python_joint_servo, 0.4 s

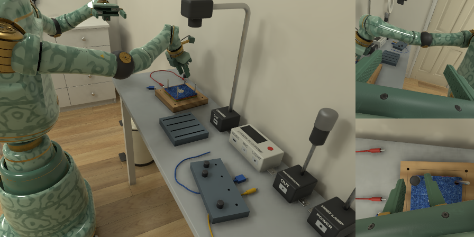R joints 80 -4 -53 47 66 -90 -135, 703 3 107, 42 16 -89, 37 -93 0, 34. L joints 34 61 -7 115 -59 75 -74, 429 207 328, 7 -100 -7, -100 -7 7, 110. Torso joints 271. Base. Camera 258 -960 558, 33 76 -55, 92 -38 4
right.servo_j([1.394, -0.067, -0.922, 0.821, 1.158, -1.571, -2.361])
right.gripper.move(0.034)
left.servo_j([0.586, 1.063, -0.116, 2.009, -1.036, 1.313, -1.292])
left.gripper.move(0.110)
torso.move(0.271)
base.move(0.000, 0.000, 0.000)

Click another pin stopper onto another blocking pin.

right.servo_j([1.346, 0.065, -0.880, 1.056, 1.242, -1.741, -2.240])
left.servo_j([0.587, 1.063, -0.118, 2.010, -1.037, 1.311, -1.291])
